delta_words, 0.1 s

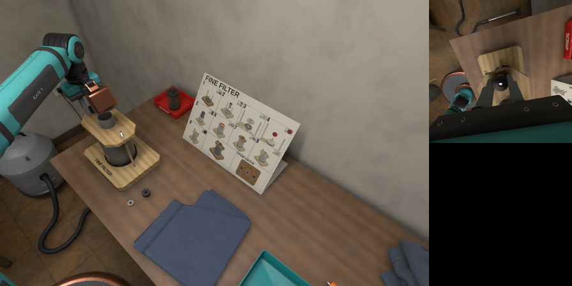R -423 601 665, 0 100 0, 68 0 74, 29. Base. Camera 1654, 1 76 65, 100 -1 0

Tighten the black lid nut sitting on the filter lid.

R right 2 cw 17 close 29 B500500500
